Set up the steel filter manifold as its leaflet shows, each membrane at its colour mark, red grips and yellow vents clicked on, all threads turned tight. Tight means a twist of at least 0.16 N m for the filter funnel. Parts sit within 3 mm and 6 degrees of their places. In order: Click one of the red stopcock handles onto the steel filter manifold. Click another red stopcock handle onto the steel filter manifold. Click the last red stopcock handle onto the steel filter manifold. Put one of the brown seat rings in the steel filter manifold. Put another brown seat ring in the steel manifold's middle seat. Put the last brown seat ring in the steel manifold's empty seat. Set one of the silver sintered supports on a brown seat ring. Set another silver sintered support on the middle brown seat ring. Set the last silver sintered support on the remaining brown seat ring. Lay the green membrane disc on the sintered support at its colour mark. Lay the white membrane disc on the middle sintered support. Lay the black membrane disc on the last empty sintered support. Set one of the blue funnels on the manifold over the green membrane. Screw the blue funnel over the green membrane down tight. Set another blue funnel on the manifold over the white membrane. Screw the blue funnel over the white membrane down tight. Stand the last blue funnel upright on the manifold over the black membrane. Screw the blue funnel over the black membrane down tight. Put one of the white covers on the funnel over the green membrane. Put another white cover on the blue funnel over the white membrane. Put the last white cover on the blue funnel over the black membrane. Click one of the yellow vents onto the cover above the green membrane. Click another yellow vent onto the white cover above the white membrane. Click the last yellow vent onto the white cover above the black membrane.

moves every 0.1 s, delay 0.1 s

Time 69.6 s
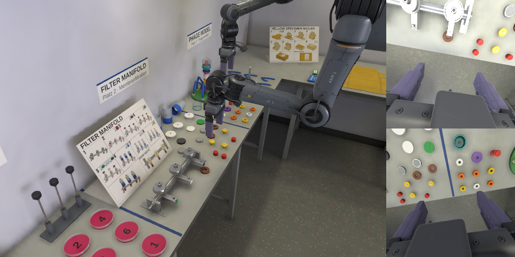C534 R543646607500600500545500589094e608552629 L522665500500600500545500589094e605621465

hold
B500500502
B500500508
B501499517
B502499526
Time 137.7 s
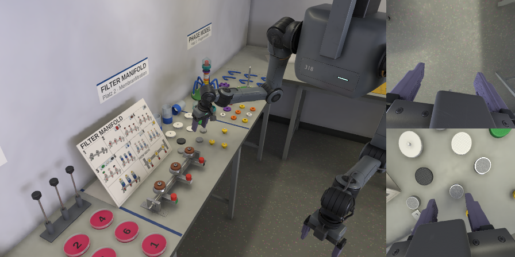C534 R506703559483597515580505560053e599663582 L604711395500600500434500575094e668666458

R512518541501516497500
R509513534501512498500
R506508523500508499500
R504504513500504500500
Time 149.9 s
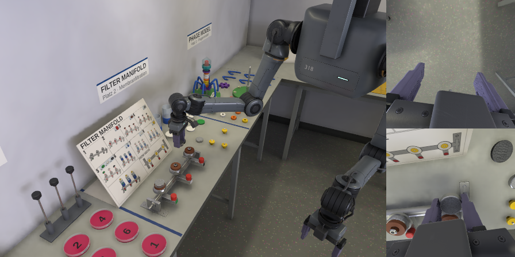C534 R483698516500600500539500592039e566661548 L604711394500600500434500575094e668666458

R496492450499496500500
R496495450499497500500
R497498456500497500500
R497499465
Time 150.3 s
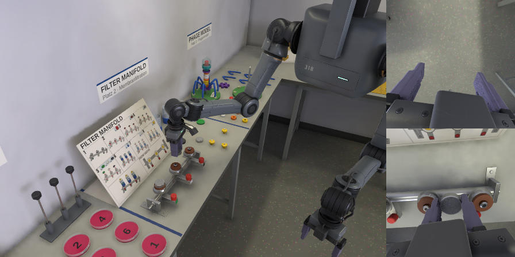C534 R482694497500600500534500594039e558657539 L604711395500600500434500575094e668666458

R498500476499499500500
R499500486
R500500494
hold
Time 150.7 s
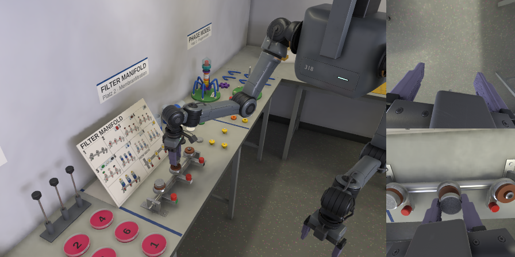C534 R481694483500600500531500595039e555653533 L604711394500600500434500575094e668666458

R500500500
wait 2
R500504500
R500509500
R501512500
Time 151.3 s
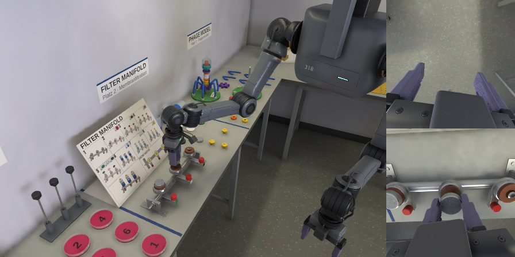C534 R481694482500600500531500595039e555653533 L604711394500600500434500575094e668666458

R501511500
R500508500
R499505500
hold
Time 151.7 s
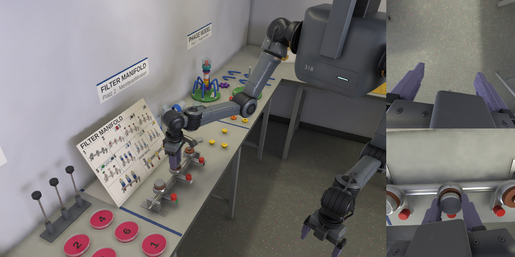C534 R481699482500600500531500595039e556654533 L604711394500600500434500575094e668666458

R500500500
hold
hold
R500500500500500500514
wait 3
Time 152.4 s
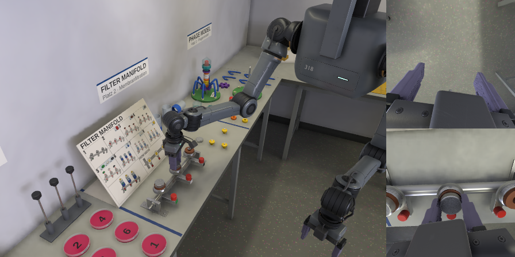C534 R481700482500600500531500595041e556654533 L604711394500600500434500575094e668666458

hold
hold
R500497500
R500493500
R498485508
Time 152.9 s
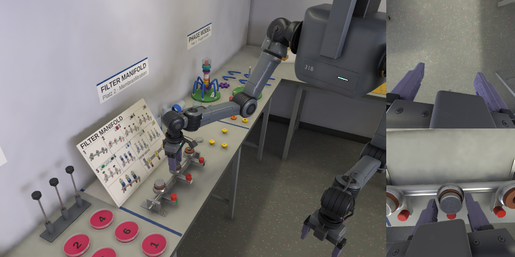C534 R481699482500600500531500595053e556654533 L604711394500600500434500575094e668666458

R494476522501502501500
R493477536502503502500
R497486547502504502500
R503497552502505502500
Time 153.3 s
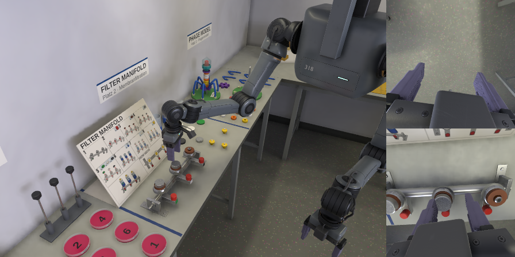C534 R479690491498600501533500594053e555655537 L604711394500600500434500575094e668666458

R507505553502505503500
R510510552502505503500
R512513551502506503500
R514516549502506504500
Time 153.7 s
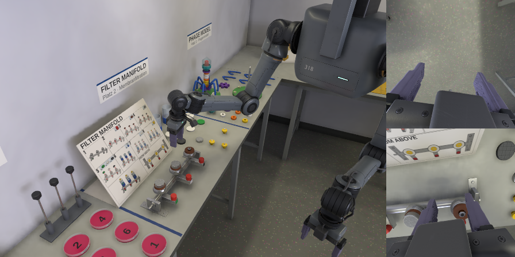C534 R481691514494600504541499591053e563661551 L604711394500600500434500575094e668666458

R517518547503506504500
R519520545502506503500
R521520544502506503500
R524521542502505503500
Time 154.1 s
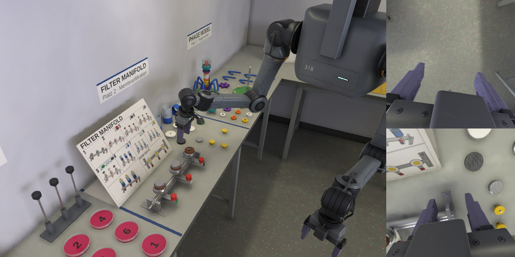C534 R488699536489599507549499587053e576665564 L604711395500600500434500575094e668666458

R527521540502505503500
R528520535501504503500
R526517527501503502500
R521512518501503501500
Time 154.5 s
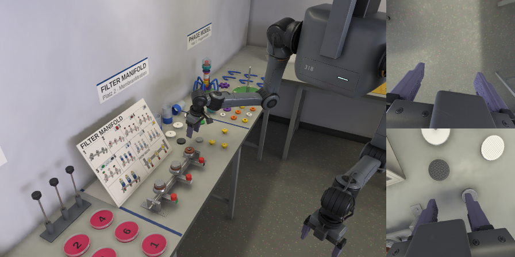C534 R500708553485598510555500583053e594665572 L604711395500600500434500575094e668666458

R514507511
R508504505
R503502501500500501500
hold
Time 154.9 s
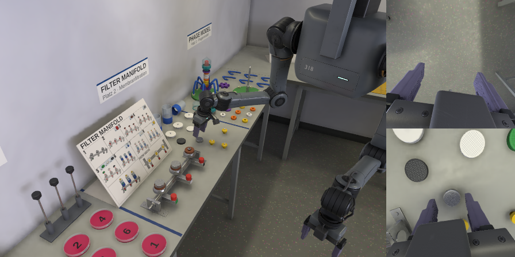C534 R506712559484598512557500582053e603664574 L604711395500600500434500575094e668666458

R500500500
hold
R500504500
R500511500
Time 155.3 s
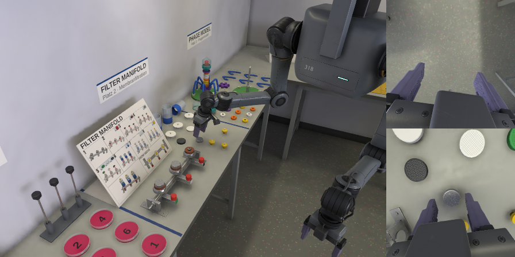C534 R506712559483598511557500582053e603664575 L604711394500600500434500575094e668666458

R500517500
R500520500
R500517500
R500511500
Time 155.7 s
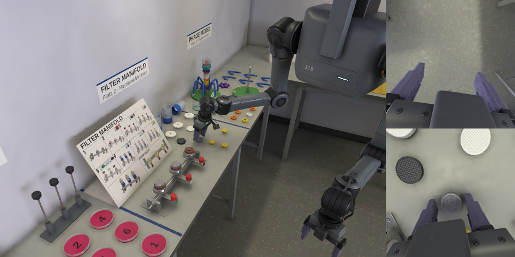C534 R507720559484598511558500582053e604664574 L604711394500600500434500575094e668666458

R500506500
hold
hold
R500500500500500500475
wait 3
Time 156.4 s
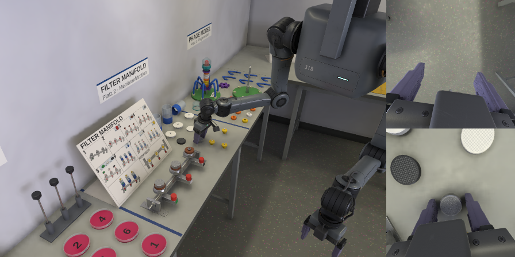C534 R507722559483598511557500582053e604664573 L604711394500600500434500575094e668666458

hold
hold
hold
hold
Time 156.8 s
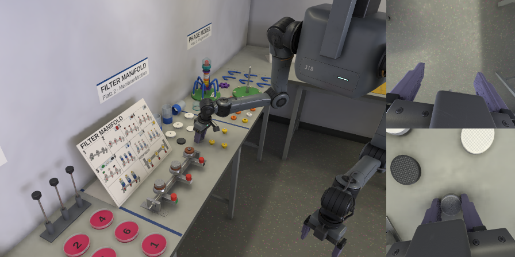C534 R507722559483598511557500582039e604664573 L604711394500600500434500575094e668666458

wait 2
R500495500
R499489498
R497479491500498499500
R495469483500496499500
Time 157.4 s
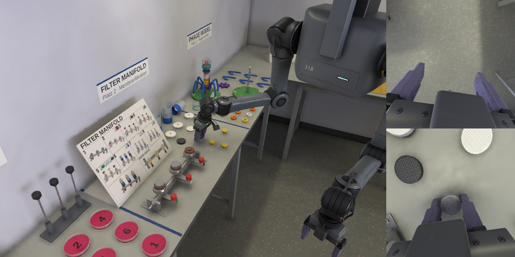C534 R507719558484598511557500582039e604664574 L604711395500600500434500575094e668666458

R493466474500495500500e485501502
R492468468500494500500
R491471464500493500500
R489473462500492500500
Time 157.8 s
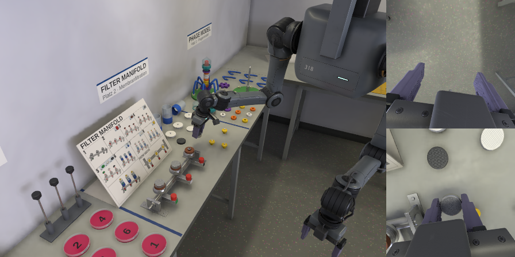C534 R503704546483598510550500587039e597665575 L604711395500600500434500575094e668666458

R489476460500492500500
R489479459499492500500
R489484458499492500500
R489488457500493500500
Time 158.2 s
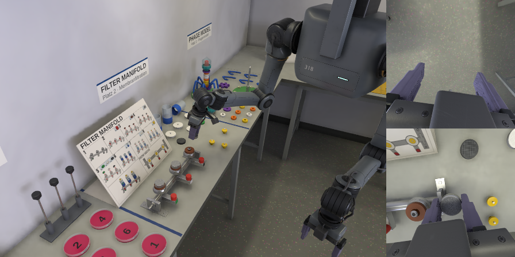C534 R499694528481598508539500592039e585665571 L604711395500600500434500575094e668666458

R490493462500495500500
R491498469500496500500
R494502478
R497503487499498500500
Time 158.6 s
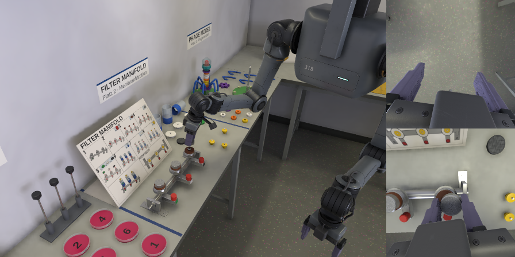C534 R495692514481598507532499595039e574664563 L604711394500600500434500575094e668666458

R499502495499499500500
R500501499
hold
hold
R500504500
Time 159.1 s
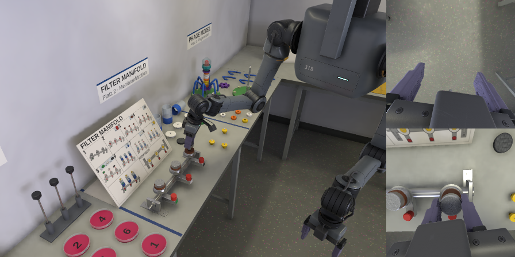C534 R494693510481598506531500595039e573664561 L604711395500600500434500575094e668666458

R500509500
R500512501
R500512501
R500509500
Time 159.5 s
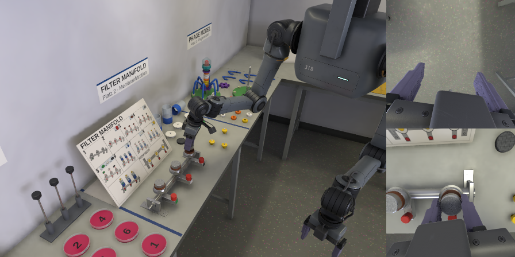C534 R494696510481598506531500595039e574664562 L604711394500600500434500575094e668666458

R500505499
R500502500
hold
hold
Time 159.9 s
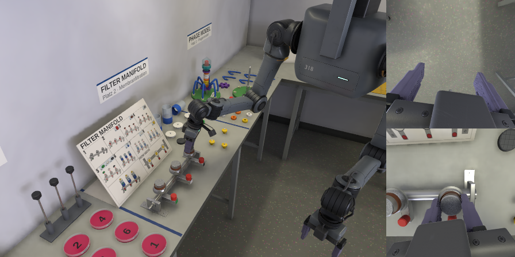C534 R494699510481598506531500595039e574664562 L604711394500600500434500575094e668666458

R500500500500500500514
hold
hold
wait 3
R500498500
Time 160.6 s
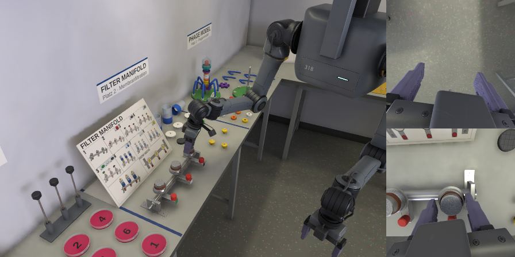C534 R494699510481598506531500595053e574664562 L604711394500600500434500575094e668666458

R500493500
R501485508500501500509
R503477521500504500500
R506479535500507499500
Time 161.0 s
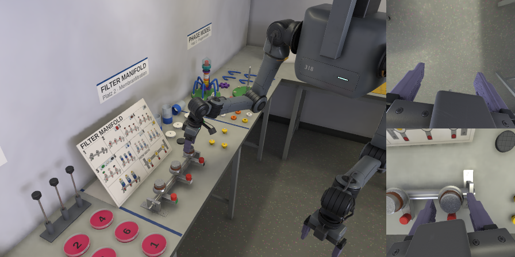C534 R495695512481598506532500595062e574664562 L604711394500600500434500575094e668666458

R508489546500509499500
R508499550500510499500
R508506551500511499500
R508510550500512500500
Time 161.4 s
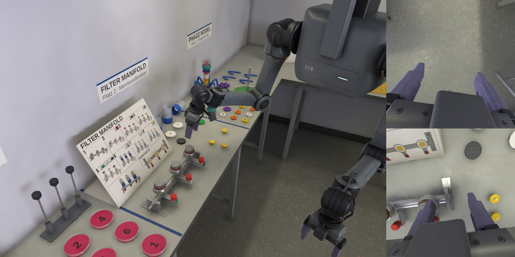C534 R497690530483598508543500590062e581665569 L604711395500600500434500575094e668666458

R509512550500513500500
R508514550501513500500
R508515549501513500500
R508516549501513500500
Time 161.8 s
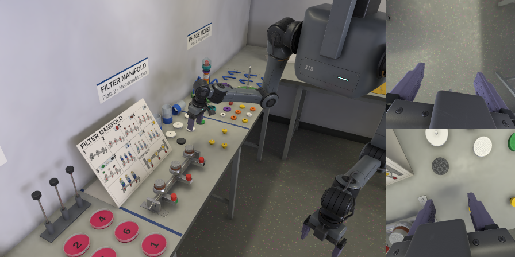C534 R501695553485598511560500580062e592665574 L604711395500600500434500575094e668666458

R508517549500513500500
R508517548500513500500
R508518548501512500500
R507517549501511500500
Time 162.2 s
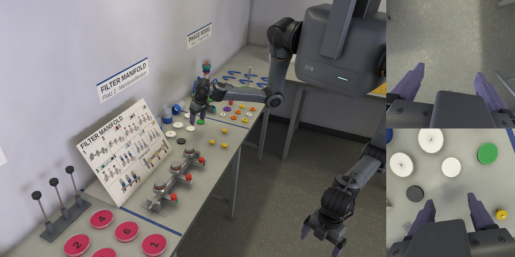C534 R504703575488598513575500566062e599665574 L604711394500600500434500575094e668666458

R507516548501511500500
R507514544501510501500
R506511538501507501500
R504508529501505500500
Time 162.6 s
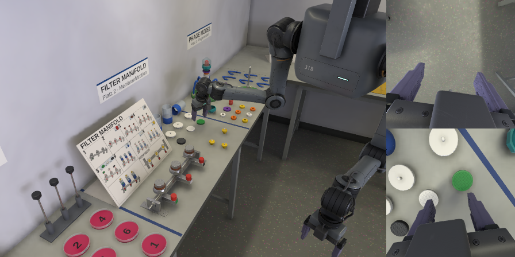C534 R507710596490598516585500553062e601665571 L604711395500600500434500575094e668666458

R502505518
R501502510
hold
R500500500500501500500
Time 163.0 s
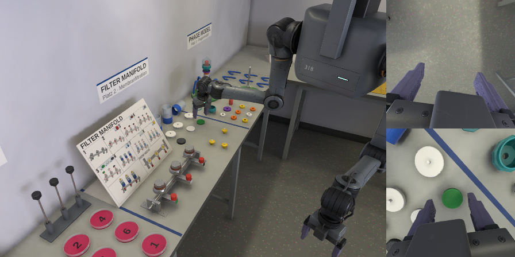C534 R508712605491598517587500549062e599665570 L604711395500600500434500575094e668666458

R500499500
hold
R500504500
R500511500
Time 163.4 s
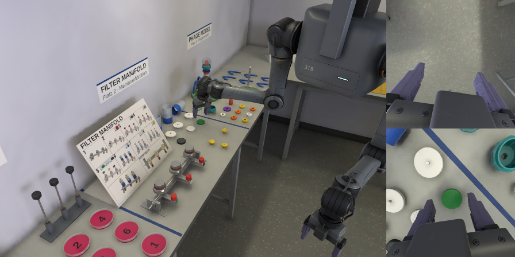C534 R508712605491598517587500548062e599665570 L604711395500600500434500575094e668666458

R500517500
R500520500
R500517500
R500511500
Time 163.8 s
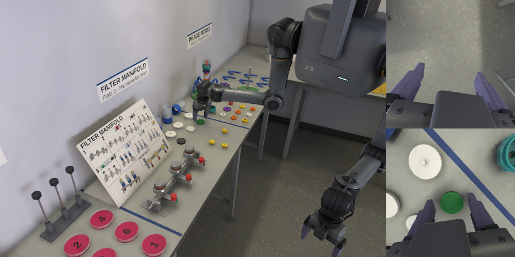C534 R508718605491598517587500548062e599666568 L604711394500600500434500575094e668666458

R500506500
hold
hold
R500500500500500501477
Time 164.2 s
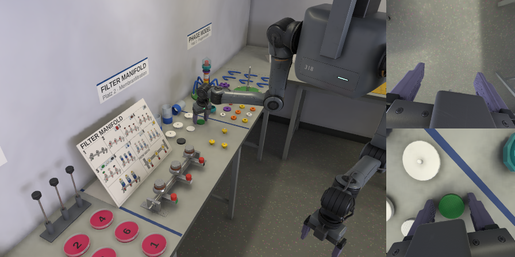C534 R508722605491598517587500548062e599666567 L604711394500600500434500575094e668666458

hold
hold
hold
hold
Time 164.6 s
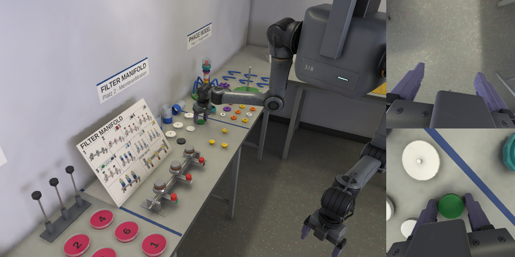C534 R508722605490598517587500548048e599666567 L604711394500600500434500575094e668666458

hold
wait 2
R500495500
R499489497500499500500
R495482485500497499500
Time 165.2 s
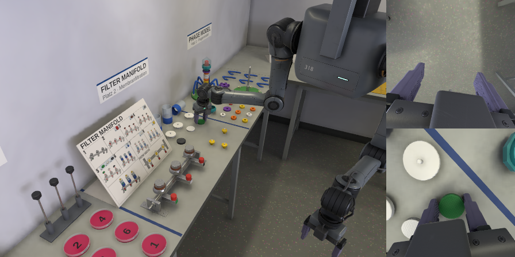C534 R508721605490598517587500548047e599666567 L604711394500600500434500575094e668666458

R491477471500495499500
R488477460500493499500
R487479454499491499500
R486481452499490499500
